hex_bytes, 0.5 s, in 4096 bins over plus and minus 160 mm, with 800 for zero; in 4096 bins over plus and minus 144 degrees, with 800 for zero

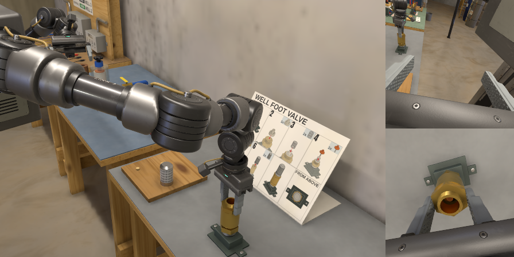R 117 682 809, 0 100 0, -52 0 86, 50. L -401 410 1228, 35 22 -91, -93 -4 -36, 110. Camera 1601, 1 48 88, 100 -2 0

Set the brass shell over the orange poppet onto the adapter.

80D7FF80580180197FA39800800800800800800000
